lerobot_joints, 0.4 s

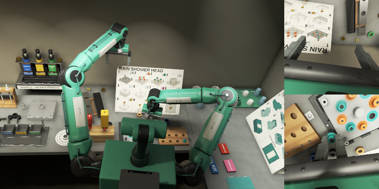R joints 130 25 -113 118 -59 72 -88, 439 -59 98, 0 -1 -100, 20 98 -1, 16. L joints 140 16 -127 60 139 -101 33, 643 163 351, 0 0 -100, 0 100 0, 110. Torso joints 475. Base. Camera -611 52 1306, 73 -3 -69, 5 -99 9
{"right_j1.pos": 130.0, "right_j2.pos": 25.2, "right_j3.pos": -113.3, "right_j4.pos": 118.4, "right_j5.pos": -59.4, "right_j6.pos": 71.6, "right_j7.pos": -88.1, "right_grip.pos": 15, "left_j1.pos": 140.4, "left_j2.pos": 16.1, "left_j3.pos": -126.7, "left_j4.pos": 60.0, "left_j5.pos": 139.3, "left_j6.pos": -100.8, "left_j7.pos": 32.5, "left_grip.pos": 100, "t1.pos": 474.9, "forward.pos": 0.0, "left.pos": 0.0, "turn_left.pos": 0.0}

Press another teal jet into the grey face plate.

{"right_j1.pos": 127.2, "right_j2.pos": 10.7, "right_j3.pos": -112.1, "right_j4.pos": 108.7, "right_j5.pos": -58.0, "right_j6.pos": 68.2, "right_j7.pos": -77.7, "right_grip.pos": 0, "left_j1.pos": 140.4, "left_j2.pos": 16.2, "left_j3.pos": -126.7, "left_j4.pos": 60.3, "left_j5.pos": 139.3, "left_j6.pos": -100.6, "left_j7.pos": 32.6, "left_grip.pos": 100, "t1.pos": 476.5, "forward.pos": 0.0, "left.pos": 0.0, "turn_left.pos": 0.0}
